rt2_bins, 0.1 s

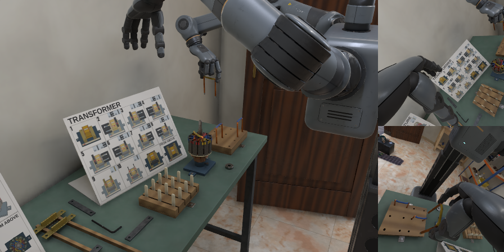R 557 -213 294, -2 -7 -100, -92 38 -1, 40, tips 16 8 124, 27 84 125, 6 45 65, -13 42 58. L 499 289 515, 0 0 -100, -87 50 0, 96, tips 17 13 122, 29 -106 123, 6 -107 125, -18 -107 121. Base. Camera 16 1016 704, 41 -81 -42, -89 -46 0

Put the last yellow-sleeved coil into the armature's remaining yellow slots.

0 125 135 128 130 128 157 190 128 128 128 128 128 128 128 128 128 128 128 128 128 128 128 128 128 128 0 128 128 128 128 128 128 128 128 128 128 128 128 128 128 128
